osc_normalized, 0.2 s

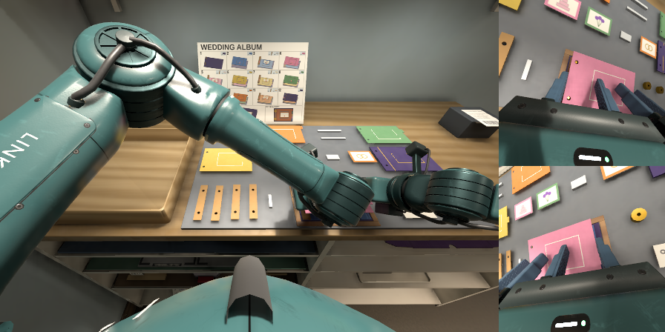R 418 -266 59, 64 14 -75, 0 -98 -18, 51. L 412 -154 61, 65 -12 -75, 3 -98 18, 51. Base. Head 0 44. Camera 112 0 438, 72 0 -69, 0 -100 0

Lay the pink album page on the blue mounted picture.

[0.003, -0.001, -0.024, 0.000, 0.000, 0.000, 0.09, -0.002, 0.000, -0.026, 0.000, 0.000, 0.000, 0.09, 0.000, 0.000, 0.000, 0.000, 0.000]
